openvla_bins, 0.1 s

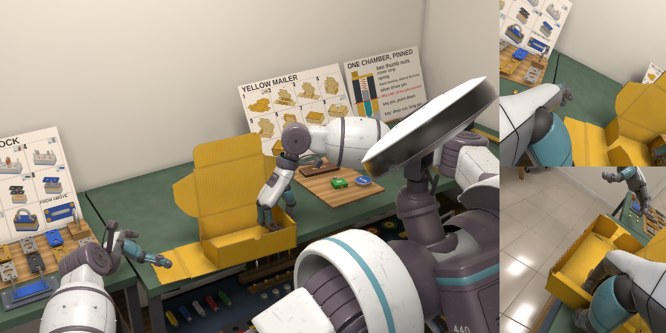R 94 164 1746, 25 82 52, -85 45 -29, 9, tips 22 45 152, 29 75 153, 6 73 152. L -237 212 1550, 79 19 58, 54 21 -81, 119, tips 22 44 130, 30 -160 130, 6 -160 131. Base. Camera 1849, -5 -89 -45

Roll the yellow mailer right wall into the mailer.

127 128 127 127 127 130 35 128 124 128 128 132 128 128 131 128 128 128 128 128 128 128 255 128 128 128 128 128 128 128 128 128 128 128 128
